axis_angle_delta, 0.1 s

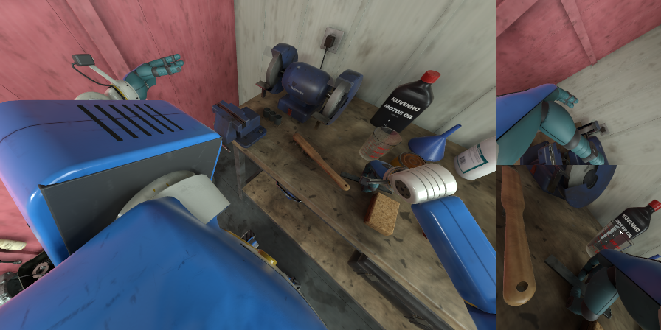R 561 -35 875, 0 0 -100, 93 37 0, 6, tips 18 32 106, 18 63 107, 7 43 71. L 288 518 1160, 90 -41 15, -44 -87 24, 96, tips 15 12 123, 21 -106 124, 4 -106 125. Base. Head 46 57. Camera 100 52 1382, 38 39 -84, 72 -69 0

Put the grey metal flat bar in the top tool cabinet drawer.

right position: 0.0 -0.1 0.6; rotation: -0.57 0.82 0.04 0.1; gripper: 0.0; thumb: 0.1 0.9 -0.3; index: 0.2 -0.8 -0.3; middle: 0.0 0.0 -0.3
left position: 0.0 0.0 0.0; rotation: 0.66 -0.75 0.02 0.1
base: 0.0 0.0 0.0
